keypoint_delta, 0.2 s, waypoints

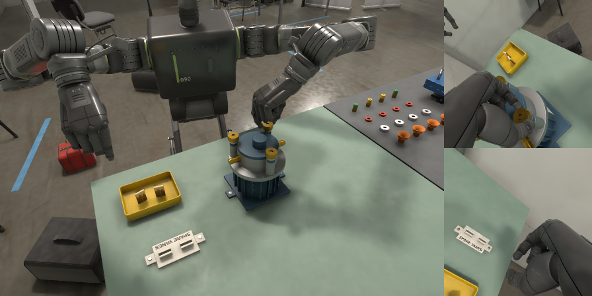R -248 367 437, 1 100 0, 42 0 -91, 7, tips 15 31 124, 15 63 125, 6 44 74, -10 40 66, -22 39 60. L 97 439 610, 1 100 -1, 98 -1 18, 9, tips 24 -31 124, 15 -66 125, 6 -45 63, -10 -43 56, -22 -42 51. Base. Camera 1417, -3 65 76, 100 5 0

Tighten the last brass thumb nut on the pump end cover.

R500501499498499505502499497t499500500i500500499m500499499r500500500l500500500 L501500497488500490508500514t488484494i503518494m500500501r500500500l501500501 B500500500
